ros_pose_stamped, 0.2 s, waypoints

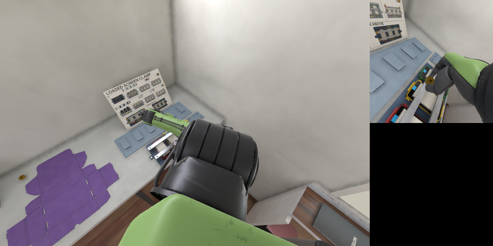R 376 -516 127, 0 0 -100, -30 -95 0, 11, tips 15 28 124, 15 65 126, 7 45 63, -10 43 56. Base. Head -68 53. Camera 78 -69 845, 23 -56 -79, -93 -37 0
pose: {position: {x: 0.3762, y: -0.5156, z: 0.1273}, orientation: {x: -0.988, y: 0.152, z: 0.001, w: 0.002}}
gripper: {position: 0.0113}
thumb: {thumb_x: 0.0148, thumb_y: 0.0282, thumb_z: 0.1242}
index: {index_x: 0.0150, index_y: 0.0646, index_z: 0.1257}
middle: {middle_x: 0.0068, middle_y: 0.0445, middle_z: 0.0629}
ring: {ring_x: -0.0103, ring_y: 0.0426, ring_z: 0.0560}
base: {forward: 0.0000, left: 0.0000, turn_left: 0.000}
head: {pan: -1.191, tilt: 0.918}

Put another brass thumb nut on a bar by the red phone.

pose: {position: {x: 0.3757, y: -0.5157, z: 0.1268}, orientation: {x: -0.988, y: 0.152, z: 0.001, w: 0.001}}
gripper: {position: 0.0000}
thumb: {thumb_x: 0.0157, thumb_y: 0.0380, thumb_z: 0.1220}
index: {index_x: 0.0170, index_y: 0.0538, index_z: 0.1222}
middle: {middle_x: 0.0068, middle_y: 0.0446, middle_z: 0.0629}
ring: {ring_x: -0.0103, ring_y: 0.0427, ring_z: 0.0559}
base: {forward: -0.0750, left: -0.0117, turn_left: 0.317}
head: {pan: -1.188, tilt: 0.918}
